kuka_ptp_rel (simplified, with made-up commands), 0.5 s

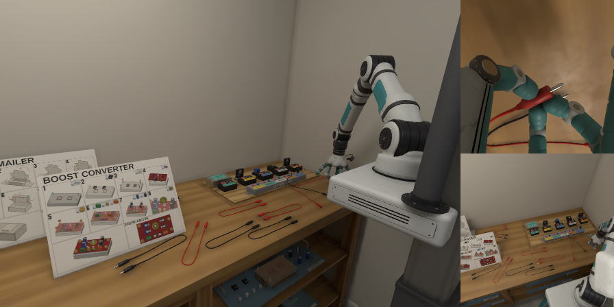R joints 43 47 99 -1 34 -151, 459 -374 70, 0 -1 -100, -32 95 -1, 11, tips 0 -13 133, 107 -35 135, 8 12 133, -8 11 132, -103 -33 138. Torso joints 814. Base. Camera -198 864 570, 76 -59 -28, -60 -80 4

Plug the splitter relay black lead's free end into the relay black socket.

PTP_REL {A1 1.13, A2 9.71, A3 -8.71, A4 -0.27, A5 -1.24, A6 -3.98}
GRIP(0.0)
